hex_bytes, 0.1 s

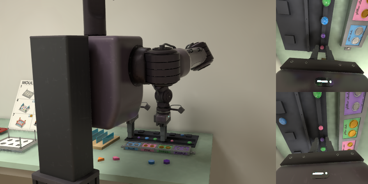R 118 469 1334, 0 100 0, -32 0 -95, 24. L -41 468 1387, 0 100 0, -32 0 -95, 23. Base. Camera 497, 0 18 98, 100 1 0

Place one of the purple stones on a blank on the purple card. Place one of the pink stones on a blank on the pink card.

800800800800800800C8C7FA8087FF800800800CB2800800800
